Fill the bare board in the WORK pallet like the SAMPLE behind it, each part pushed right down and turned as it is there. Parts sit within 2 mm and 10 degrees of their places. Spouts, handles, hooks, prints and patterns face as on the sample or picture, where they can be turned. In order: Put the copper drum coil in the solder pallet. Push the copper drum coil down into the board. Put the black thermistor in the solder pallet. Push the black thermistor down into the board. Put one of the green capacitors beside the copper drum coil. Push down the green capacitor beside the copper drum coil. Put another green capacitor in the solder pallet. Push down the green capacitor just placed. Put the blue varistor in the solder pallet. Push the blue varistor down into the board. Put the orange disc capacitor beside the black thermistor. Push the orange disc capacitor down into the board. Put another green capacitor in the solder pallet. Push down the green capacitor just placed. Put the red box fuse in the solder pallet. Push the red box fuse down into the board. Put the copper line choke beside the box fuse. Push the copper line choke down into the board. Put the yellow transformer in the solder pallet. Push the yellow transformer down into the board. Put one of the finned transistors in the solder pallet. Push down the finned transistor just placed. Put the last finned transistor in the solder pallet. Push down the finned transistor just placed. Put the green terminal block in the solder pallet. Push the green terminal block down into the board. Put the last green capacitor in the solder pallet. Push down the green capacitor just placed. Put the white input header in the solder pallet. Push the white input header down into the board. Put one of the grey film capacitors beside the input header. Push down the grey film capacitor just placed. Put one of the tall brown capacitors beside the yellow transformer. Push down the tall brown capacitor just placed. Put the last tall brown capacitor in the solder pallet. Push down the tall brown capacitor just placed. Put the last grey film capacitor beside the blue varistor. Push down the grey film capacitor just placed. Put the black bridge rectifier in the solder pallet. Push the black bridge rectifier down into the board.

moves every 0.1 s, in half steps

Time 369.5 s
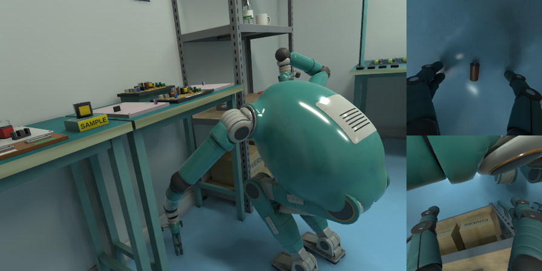C517 R606562584511598487421501438126t500425646i512574647m488574647e661539618 L435730528500600500480500598109t500564645i512437647m488438647e461616485

Lt500493500i500511500m500512500
Lt500494500i500512500m500512500
Lt500494500i500512500m500513499
Lt500493500i500512496m500512494
Lt500493500i500512491m500512489
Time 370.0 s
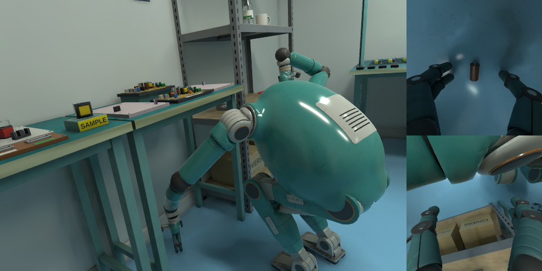C517 R606562584511598487421501438126t500425646i512574647m488574647e661539618 L435730528500600500480500598081t500554645i512454646m488457645e461616485

Lt500492500i500513485m500513486
Lt500491497i500512488m500511490
Lt500490493i500511492m500511494
Lt500490490i500510498m500509498
Lt500487487i500506499m500506499
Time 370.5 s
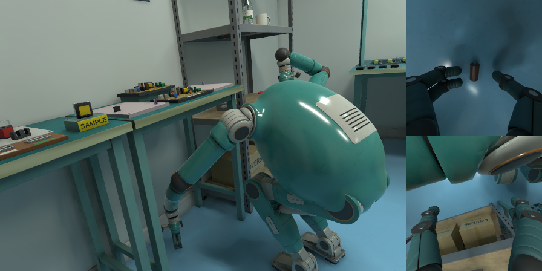C517 R606562584511598487421501438126t500425646i512574647m488574647e661539618 L435730528500600500480500598048t500539639i512473631m488474631e461616485

Lt500489490i500504500
Lt500492494
Lt500494498
Lt500495500i500501500
hold
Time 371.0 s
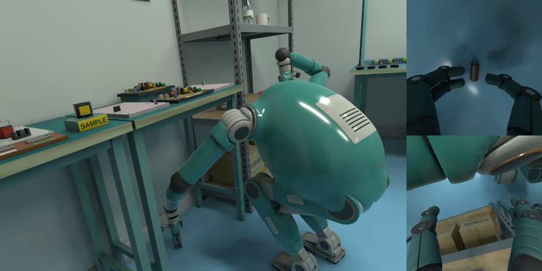C517 R606562584511598487421501438126t500425646i512574647m488574647e661539618 L435730528500600500480500598032t500526629i512477631m488477631e461616485

hold
Lt500499500
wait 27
L500506500
L500514500500502500500
L500520500
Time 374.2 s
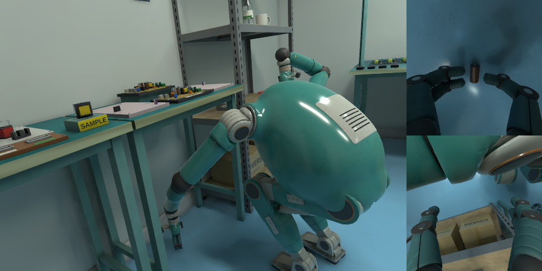C517 R606562584511598487421501438126t500425646i512574647m488574647e661539618 L435732528500600500481500598029t500524630i512477631m488477631e462617486

L500520500
L500518500
L500514500
L500510500
L500506500
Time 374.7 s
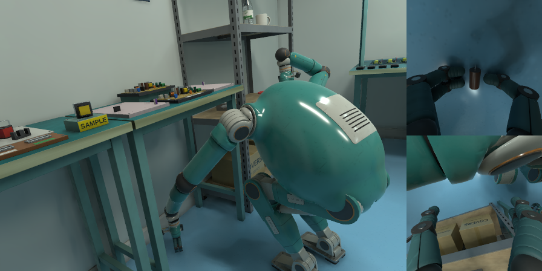C517 R606562584511598487421501438126t500425646i512574647m488574647e661539618 L435735528500600500481500598029t500524629i512477630m488477630e465620490

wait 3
Lm500501501
Li500500501
hold
hold
Lt500495500i500505500m500505500
L500502500
hold
Lt500497500i500504500m500505500
Li500504500
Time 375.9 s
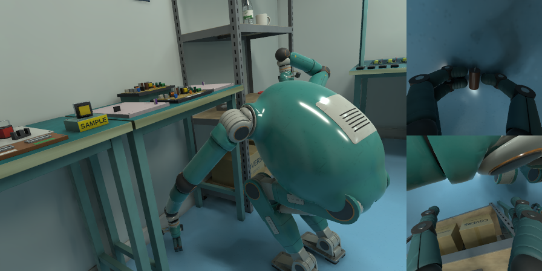C517 R606562584511598487421501438126t500425646i512574647m488574647e661539618 L435735528500600500481500598020t500519629i512482630m488482630e466620490

Lt500498500i500504500m500504500
Lt500497500i500504500m500504500
Lt500501500i500504500m500505500
Lt500500499i500500501m500501500
Lt500498498i500501499m500501499
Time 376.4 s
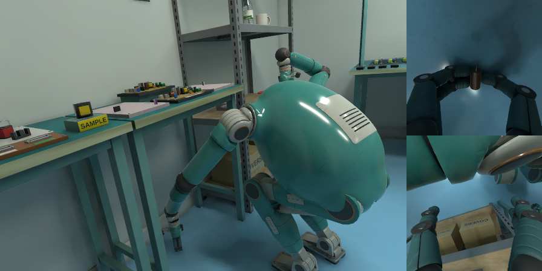C517 R606562584511598487421501438126t500425646i512574647m488574647e661539618 L435735528500600500481500598015t500519629i512486630m488486630e465620490

hold
Lt500496499i500502499m500502499
Li500502500
hold
hold
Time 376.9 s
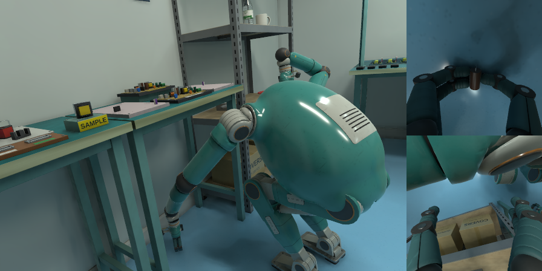C517 R606562584511598487421501438126t500425646i512574647m488574647e661539618 L435735528500600500481500598014t500518629i512486630m488486630e466620490

L500498500
L500496500
L500492500
L500486500
L500482500
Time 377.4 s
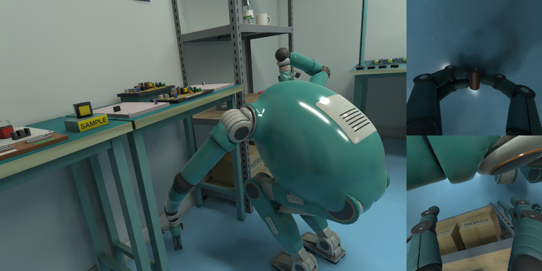C517 R606562584511598487421501438126t500425646i512574647m488574647e661539618 L435733528500600500481500598014t500517629i512486631m488486630e464619488

L499482497
L501486498
L500488500
hold
hold
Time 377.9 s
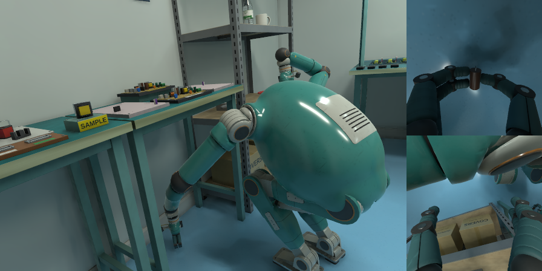C517 R606562584511598487421501438126t500425646i512574647m488574647e661539618 L435730528500600500481500598014t500517629i512486631m488486630e461616485

hold
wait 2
B496498504
B485494517
B470488533
B458483547
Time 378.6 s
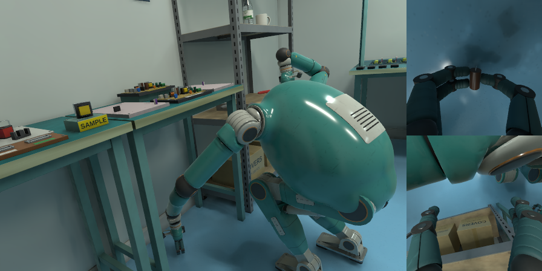C517 R606562582512598487424501435126t500425646i512574647m488574647e660539617 L439730517500600500476500597014t500517629i512486631m488486630e467616475

B453480554
Li500503498 B452479555
B458481548
B468486536
B484493519
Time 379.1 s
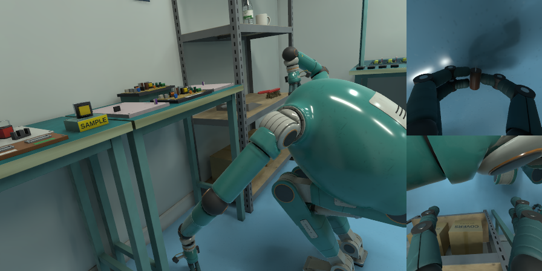C517 R612562571514598490437501422126t500425646i512574647m488574647e658539616 L459730477500600500459500591014t500517629i512486630m488486630e494616441

hold
hold
hold
hold
hold
L504498500
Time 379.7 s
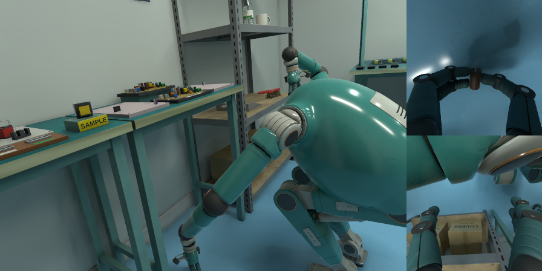C517 R612562571514598490438501421126t500425646i512574647m488574647e658539617 L459730476500600500458500591014t500517629i512486630m488486630e495616440

L510494499
L526486494
L545480493
L560472490
L568468490
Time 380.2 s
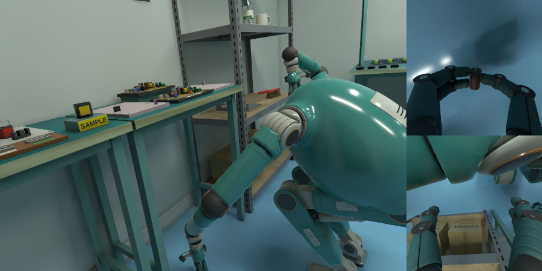C517 R612562571514598490438501421126t500425646i512574647m488574647e658539617 L468726475500600500458500591014t500517629i512486630m488486630e494612431

L569466488
L569468488
L569468491
L572468490
L569468491
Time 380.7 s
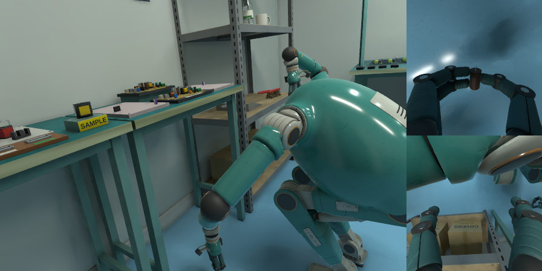C517 R612562571514598490438501421126t500425646i512574647m488574647e658539617 L487717472500600500458500591014t500517629i512486630m488486630e495606418

L569468488
L570466489
L566468489498498499500
L560472490
L552476492500500500500
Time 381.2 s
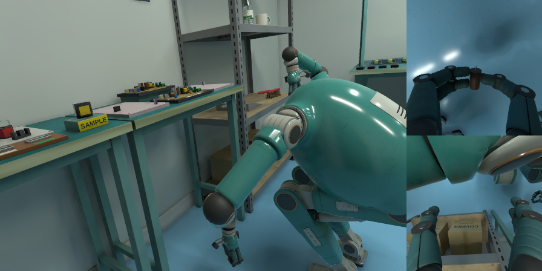C517 R612562571514598490438501421126t500425646i512574647m488574647e658539617 L506708469500600500457500590014t500517629i512486630m488486630e498603410

L534484496
L518494496
L505498498
hold
hold
hold
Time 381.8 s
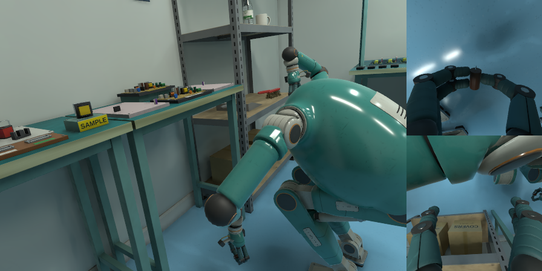C517 R612562571514598490438501421126t500425646i512574647m488574647e658539617 L510706468500600500458500591014t500517629i512486630m488486630e499603409

R500496500 L500498500
R500490500e501492498 L500492500e504496497
R500484500e501484498 L500482500e509492491
R501476498e502476497 L503474499e513486489
R501466498e504466493 L500466500e512478491
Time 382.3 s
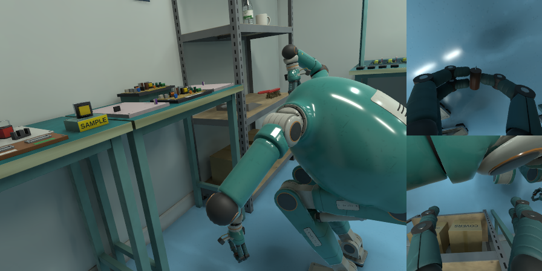C517 R612559571514598490438501421126t500425646i512574647m488574647e658535616 L511702468500600500458500591014t500517629i512486630m488486630e500601407

R503458499e507458492 L499458502e512470491
R502450501e508452490 L499450502e513464489
R500444500e510444487 L498444499e511460488
R501448498e510446487 L497448501e510460490
R501454498502500501500e510450490 L499454502e513462493
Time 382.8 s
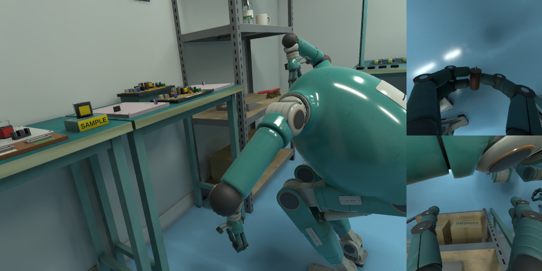C517 R612545571514598490438501422126t500425646i512574647m488574647e660522613 L510689468500600500458500591014t500517629i512486630m488486630e503591404

R501456498e513450489 L499456502e514462496
R501456498e513446489 L500454500502500501500e514460496
R500456500e513448489 L500456500e514460496
R500460500e513450489 L500460500e513462498
R500462500e513450489 L499462502e512464500
